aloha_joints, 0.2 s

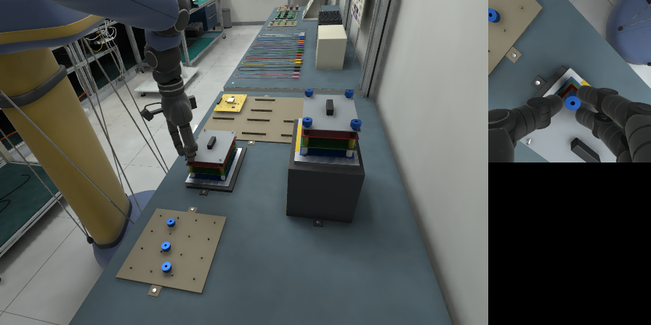R joints 78 73 -113 130 -65 -24 30, 442 -411 108, 0 1 -100, -38 93 1, 16, tips 0 -20 177, 15 18 178, -15 18 178. Torso joints 898. Base. Camera 570 -1029 538, 3 78 -62, 99 -10 -7
[1.367, 1.266, -1.967, 2.265, -1.127, -0.418, 0.528, 0.10, 0.000, -0.020, 0.177, 0.015, 0.018, 0.178, -0.015, 0.018, 0.178, 0.898, 0.000, 0.000, 0.000]

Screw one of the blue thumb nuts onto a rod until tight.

[1.380, 1.263, -1.982, 2.266, -1.122, -0.417, 0.126, 0.10, 0.000, -0.020, 0.177, 0.015, 0.018, 0.179, -0.015, 0.018, 0.178, 0.897, 0.000, 0.000, 0.000]
